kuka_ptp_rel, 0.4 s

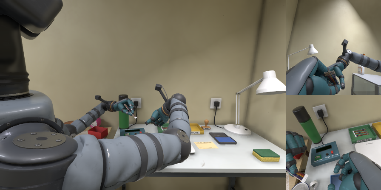R joints 75 9 -55 52 -88 72 -155, 535 77 187, -50 55 -67, 85 46 -25, 14, tips 17 26 107, 17 68 108, 6 43 74, -10 40 66, -21 39 60. L joints 39 26 3 70 113 -86 -27, 493 142 240, -18 -91 -38, -65 40 -65, 0, tips 15 -40 124, 18 -52 126, 6 -46 62, -10 -42 56, -22 -42 51. Torso joints 641. Camera 54 -381 471, 69 70 -20, 71 -70 0

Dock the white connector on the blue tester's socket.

R: PTP_REL {A1 -10.91, A2 -0.70, A3 -1.65, A4 3.04, A5 -6.24, A6 -18.86, A7 -1.89}
R: GRIP(14.5)
L: PTP_REL {A1 -9.41, A2 4.69, A3 1.47, A4 13.15, A5 -5.75, A6 13.62, A7 11.35}
